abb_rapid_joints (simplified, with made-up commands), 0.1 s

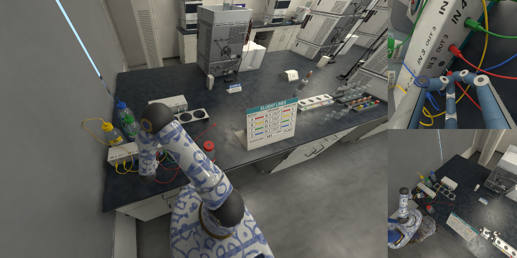R joints -24 49 23 128 -129 54 -21, 476 245 49, 71 2 -70, -70 -2 -71, 1, tips 0 -4 139, 10 2 143, -10 1 143. Torso joints 574. Base. Camera 13 124 796, 62 -23 -75, -35 -94 0
MoveAbsJ [-24.5,49.0,22.5,128.0,-129.1,53.7,-20.7], v10, fine, tool0;
g_MoveTo 0.6;
Set_thumb [0.0,-4.2,139.2];
Set_index [10.4,1.5,143.3];
Set_middle [-10.2,1.5,143.1];
Set_torso [574.4];
Set_base [0.0,0.0,0.0];

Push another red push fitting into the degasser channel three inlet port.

MoveAbsJ [-24.5,48.9,22.5,128.1,-129.1,53.8,-20.7], v10, fine, tool0;
g_MoveTo 21.3;
Set_thumb [0.0,9.8,129.3];
Set_index [-20.5,-11.5,116.3];
Set_middle [19.9,-11.7,117.0];
Set_base [0.0,0.1,0.0];
